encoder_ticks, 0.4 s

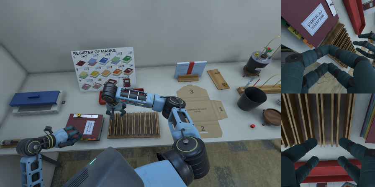R joints 54 33 -58 96 56 -102 -8, 503 -154 128, 7 -4 -100, 53 85 0, 34, tips 18 -25 131, 19 25 131, -19 25 131, -19 -25 131. L joints 19 20 -15 111 -121 90 -40, 478 78 169, 19 -66 -73, 20 -70 69, 0, tips 19 5 128, 19 -4 128, -19 -5 129, -19 4 130. Torso joints 738. Base. Camera 50 -64 909, 51 -29 -81, -53 -85 -3
2663,2419,1393,3138,2683,890,1957,34,18,-25,131,19,25,131,-19,25,131,-19,-25,131,2263,2276,1877,3311,676,3075,1592,0,19,5,128,19,-4,128,-19,-5,129,-19,4,130,738,0,0,2048

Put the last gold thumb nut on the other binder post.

2663,2419,1394,3138,2683,891,1956,34,18,-25,131,19,25,131,-19,25,131,-19,-25,131,2263,2276,1876,3310,675,3075,1592,0,19,10,130,19,-10,129,-19,-8,129,-19,5,130,738,-52,-109,2069
